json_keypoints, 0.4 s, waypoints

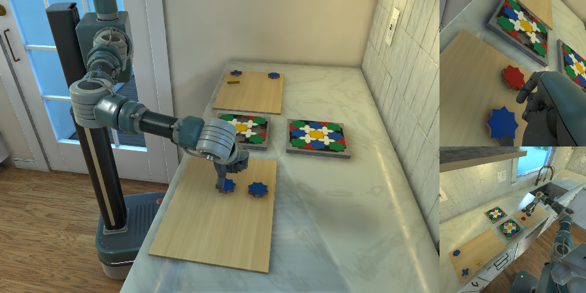R 363 -590 40, 1 1 -100, 46 89 1, 31, tips 16 16 108, 16 79 107, 6 44 74, -10 41 66, -21 39 60. Base. Camera 246 -1253 610, 12 81 -57, 99 -16 -1
{"arm": {"points": [362.2, -590.5, 159.8, 351.2, -612.2, 39.6, 374.7, -567.4, 40.0], "thumb": [16.1, 15.6, 107.6], "index": [16.3, 78.5, 107.5], "middle": [6.5, 43.8, 74.1], "ring": [-9.9, 40.5, 65.8], "little": [-21.4, 38.9, 59.5]}, "base": [0.0, 0.0, 0.000]}

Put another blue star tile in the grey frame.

{"arm": {"points": [363.6, -590.9, 137.0, 352.1, -613.5, 17.0, 375.8, -568.9, 17.0], "thumb": [16.2, 16.6, 107.0], "index": [16.3, 77.8, 107.6], "middle": [6.5, 43.9, 74.1], "ring": [-9.9, 40.5, 65.4], "little": [-21.0, 39.0, 59.4]}, "base": [-0.2, 0.0, 0.000]}
